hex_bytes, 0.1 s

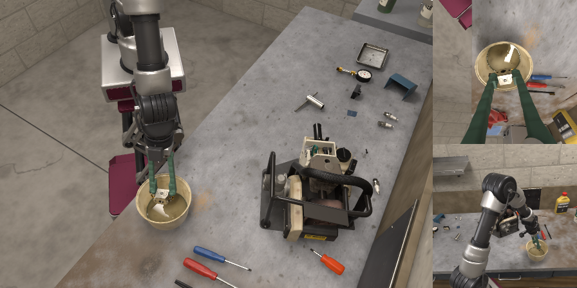R -144 771 432, -5 97 -26, 99 2 -12, 34. Camera 895, 0 80 60, 100 0 0

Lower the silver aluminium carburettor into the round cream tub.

82C8088B5800800800FFF
